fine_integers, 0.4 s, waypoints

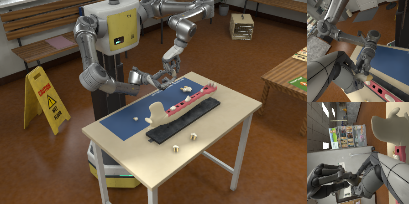R 570 -42 309, 58 63 52, 81 -37 -46, 21, tips 14 23 134, 16 73 136, 7 49 68, -11 47 60. L 575 -42 328, 16 17 -97, 47 85 22, 8, tips 16 -33 134, 17 -67 135, 7 -47 69, -11 -45 61. Base. Camera 1480 -1031 1064, -60 56 -57, 69 72 -1
57032,-4198,30946,-11455,-1523,-15789,2144,1406,2321,13421,1634,7302,13590,732,4867,6759,-1069,4690,6020,57470,-4245,32776,7614,29151,3090,847,1559,-3256,13420,1709,-6697,13524,737,-4749,6922,-1070,-4487,6138,0,0,0

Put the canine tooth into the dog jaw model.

57033,-4155,31225,-11452,-1524,-15791,2701,1299,1872,13415,1630,7878,13555,736,4785,6776,-1067,4695,6021,57484,-4247,33051,7613,29153,3093,0,1659,-4356,13120,1857,-5633,13210,737,-4849,6722,-1070,-4687,6038,-3,-2,2
